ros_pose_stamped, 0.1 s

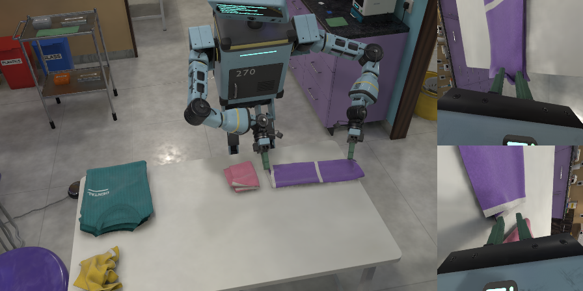R 489 -41 834, 79 -2 -61, 61 -1 79, 26. L 507 351 832, 69 -33 -65, -58 28 -76, 23. Base. Camera 1839 -432 2172, -75 10 -65, 17 98 -5
right_pose: {position: {x: 0.4886, y: -0.0414, z: 0.8337}, orientation: {x: 0.640, y: 0.629, z: 0.307, w: 0.316}}
right_gripper: {position: 0.0258}
left_pose: {position: {x: 0.5065, y: 0.3507, z: 0.8321}, orientation: {x: -0.482, y: 0.768, z: -0.357, w: 0.222}}
left_gripper: {position: 0.0233}
base: {forward: 0.0000, left: 0.0000, turn_left: 0.000}

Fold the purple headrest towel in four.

right_pose: {position: {x: 0.4712, y: -0.0400, z: 0.8423}, orientation: {x: 0.646, y: 0.627, z: 0.305, w: 0.310}}
left_pose: {position: {x: 0.4928, y: 0.3631, z: 0.8398}, orientation: {x: -0.491, y: 0.766, z: -0.354, w: 0.216}}
left_gripper: {position: 0.0272}
